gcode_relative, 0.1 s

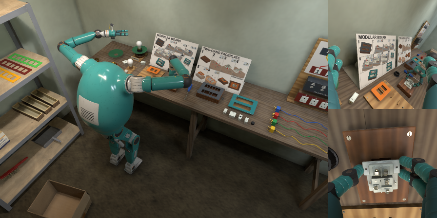R 476 -274 873, 1 1 -100, -100 -3 -1, 54, tips 0 -37 145, 12 34 147, -12 33 147. L 533 213 1163, 64 -76 -7, -70 -62 35, 126, tips 0 75 145, 12 -74 147, -12 -74 147. Base. Camera -862 -991 2171, 58 35 -73, 51 -86 0

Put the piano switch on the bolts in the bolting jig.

T1 G91 G1 X0.0 Y0.0 Z0.0 A-0.2 B0.3 C0.0 S39.1
